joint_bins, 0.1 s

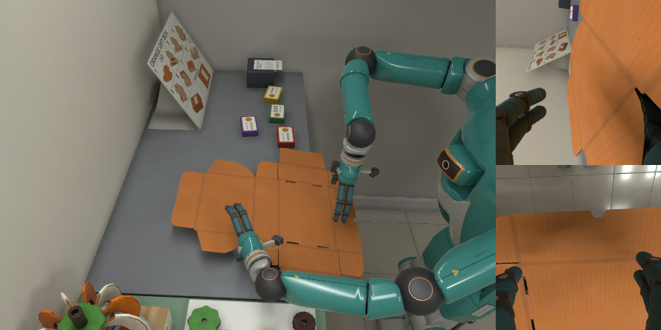R joints 97 42 -79 110 81 -82 -1, 422 -30 40, 11 2 -99, -1 100 2, 126, tips 0 -75 145, 12 74 147, -12 73 146. L joints 70 36 -44 40 -36 52 88, 708 101 69, 41 -89 -20, -9 18 -98, 75, tips 0 47 146, 12 -45 147, -12 -46 147. Torso joints 461. Base. Camera 639 808 920, 4 -74 -67, -100 -5 0

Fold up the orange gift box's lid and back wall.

132 129 121 127 109 135 133 255 128 128 128 128 128 128 128 128 128 128 128 128 129 128 128 128 153 128 128 128 128 128 128 128 128 128 128 128 128 128
